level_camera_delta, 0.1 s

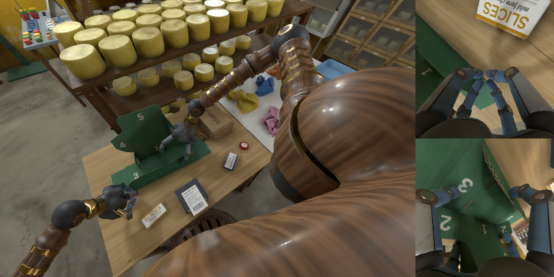R -175 751 425, -44 86 -26, -74 -51 -44, 151, tips 0 -85 179, 85 0 179, 0 86 179, -86 0 179. L -365 769 170, 18 91 38, 38 30 -87, 17, tips 0 18 179, 18 0 179, 0 -18 179, -18 0 179. Base. Camera 815, 0 84 55, 100 0 0

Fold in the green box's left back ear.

R502510499498500503529t500474497i502498501m500503500r496500501 L500478502495511499499t500500501i500500500m500500500r500499500 B500500500
